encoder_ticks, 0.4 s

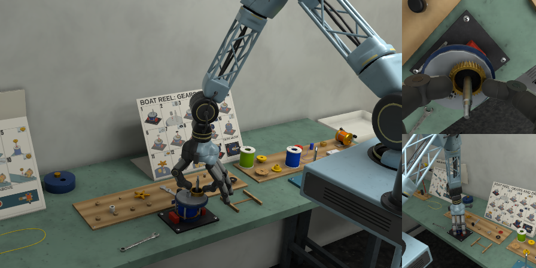R joints 4 51 22 115 133 -23 19, 614 149 91, 0 1 -100, -81 -59 0, 32, tips 0 -31 157, 30 100 174, 0 25 159, -30 100 173. Torso joints 724. Base. Camera -475 1153 926, 68 -62 -40, -65 -75 7
2089,2628,2301,3358,3560,1784,2268,32,0,-31,157,30,100,174,0,25,159,-30,100,173,724,0,0,2048

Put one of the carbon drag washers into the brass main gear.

2092,2624,2292,3342,3567,1755,2280,41,0,-32,158,30,120,161,0,30,161,-30,119,160,724,0,0,2048
